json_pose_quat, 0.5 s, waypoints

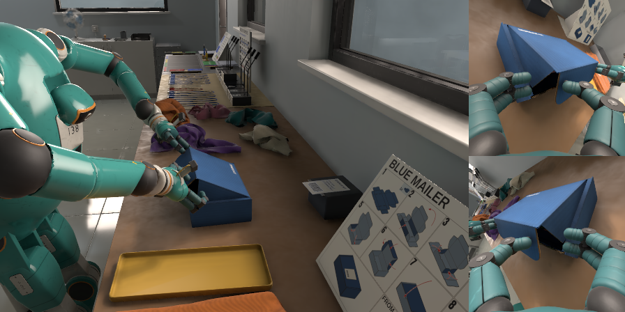R 445 -111 114, 49 72 -49, 44 -69 -57, 45, tips 0 -31 129, 12 31 130, -12 31 130. L 434 116 116, 56 -68 -47, -38 -72 58, 44, tips 0 31 130, 12 -30 131, -12 -30 131. Base. Camera 427 -1025 576, 13 92 -38, 99 -14 0
{"right": {"position": [0.445, -0.111, 0.114], "rotation": [0.379, -0.855, -0.111, -0.337], "gripper": 0.045, "thumb": [0.000, -0.031, 0.129], "index": [0.012, 0.031, 0.130], "middle": [-0.012, 0.031, 0.130]}, "left": {"position": [0.434, 0.116, 0.116], "rotation": [0.369, 0.855, -0.066, 0.358], "gripper": 0.044, "thumb": [0.000, 0.031, 0.130], "index": [0.012, -0.030, 0.131], "middle": [-0.012, -0.030, 0.131]}, "base": [0.000, 0.000, 0.000]}

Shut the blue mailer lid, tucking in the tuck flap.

{"right": {"position": [0.441, -0.114, 0.098], "rotation": [0.342, -0.848, -0.117, -0.388], "thumb": [0.000, -0.032, 0.129], "middle": [-0.012, 0.031, 0.131]}, "left": {"position": [0.431, 0.118, 0.100], "rotation": [0.331, 0.848, -0.066, 0.408], "gripper": 0.046, "thumb": [0.000, 0.033, 0.130], "index": [0.012, -0.031, 0.131], "middle": [-0.012, -0.031, 0.131]}}
